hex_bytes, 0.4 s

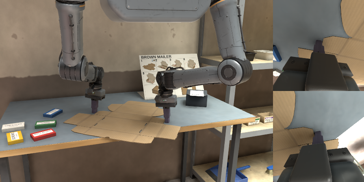R 152 454 1136, 9 100 -3, 94 -9 -33, 0. L -225 454 1268, -8 100 3, 94 9 -33, 0. Base. Camera 467, 0 26 97, 100 0 0

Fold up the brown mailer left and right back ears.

8BC78C7E67F6819729FF577F7EB7F480A7F2731FFF800800800
